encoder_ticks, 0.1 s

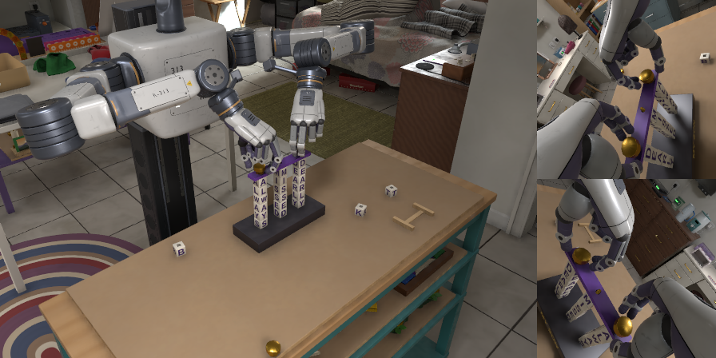R joints 100 42 -86 124 72 -74 57, 476 -66 1014, -1 -1 -100, 88 47 -1, 35, tips 15 22 125, 24 71 125, 7 72 125, -9 40 63, -21 39 57. L joints 97 45 -85 119 85 -64 26, 478 62 1013, 0 1 -100, -63 78 1, 35, tips 15 -22 124, 24 -73 125, 7 -71 125, -9 -39 61, -21 -38 56. Torso joints 633. Base. Camera 1189 -668 1564, -63 56 -53, 67 74 -1
3184,2530,1069,3458,2863,1206,2700,35,15,22,125,24,71,125,7,72,125,-9,40,63,-21,39,57,3157,2562,1085,3399,3009,1325,2344,35,15,-22,124,24,-73,125,7,-71,125,-9,-39,61,-21,-38,56,633,0,0,2048

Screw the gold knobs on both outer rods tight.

3143,2572,1101,3400,3020,1327,2315,33,15,22,125,24,71,125,7,72,125,-9,40,65,-21,39,57,3171,2519,1080,3455,2846,1193,2721,34,15,-22,124,24,-72,125,7,-70,125,-9,-39,63,-21,-38,58,633,0,0,2048
